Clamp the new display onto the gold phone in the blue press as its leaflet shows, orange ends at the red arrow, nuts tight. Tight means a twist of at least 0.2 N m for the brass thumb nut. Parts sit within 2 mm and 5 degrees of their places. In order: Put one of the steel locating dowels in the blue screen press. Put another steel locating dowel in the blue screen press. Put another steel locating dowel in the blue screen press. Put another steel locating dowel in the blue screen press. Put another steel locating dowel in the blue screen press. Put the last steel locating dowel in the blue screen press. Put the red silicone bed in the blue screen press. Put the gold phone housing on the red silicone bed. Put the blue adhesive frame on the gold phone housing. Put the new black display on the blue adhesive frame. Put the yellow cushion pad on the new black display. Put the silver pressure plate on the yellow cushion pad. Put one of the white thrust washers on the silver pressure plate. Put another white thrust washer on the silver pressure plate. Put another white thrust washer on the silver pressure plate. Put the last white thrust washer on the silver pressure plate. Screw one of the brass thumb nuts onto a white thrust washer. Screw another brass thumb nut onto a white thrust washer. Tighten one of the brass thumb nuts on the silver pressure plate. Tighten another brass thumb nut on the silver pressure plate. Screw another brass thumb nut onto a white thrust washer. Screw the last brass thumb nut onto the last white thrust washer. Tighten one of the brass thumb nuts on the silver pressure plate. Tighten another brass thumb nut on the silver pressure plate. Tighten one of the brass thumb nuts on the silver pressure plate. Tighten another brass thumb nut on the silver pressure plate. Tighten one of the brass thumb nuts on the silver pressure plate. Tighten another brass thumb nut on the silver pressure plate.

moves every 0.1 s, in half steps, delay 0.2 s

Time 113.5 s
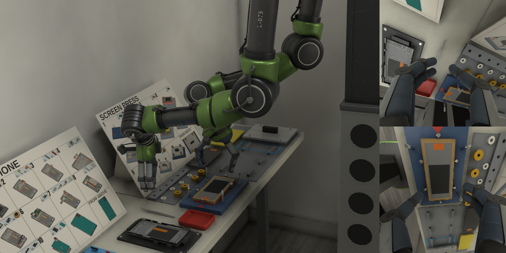C521 R509676621488599506408487538078t500452645i512547647m488547647e581598641 L458678597500600500520500598023t500521646i512480647m488480647e533598551

R548500583502454504500
R548500586502454501500
R550500587502452501500
R550500587503452500500
R549500584501452498500
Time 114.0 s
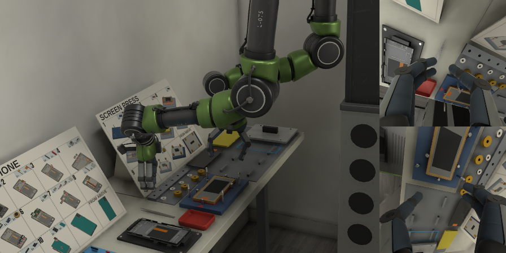C521 R518675638479598502403479507078t500452645i512547647m488547647e597599644 L458677598500600500520500598023t500521646i512480647m488480647e533598551

R548500583502452497500
R548500583504454495500
R546498585506454492500
R546498585506454489500
R545498584508454489500
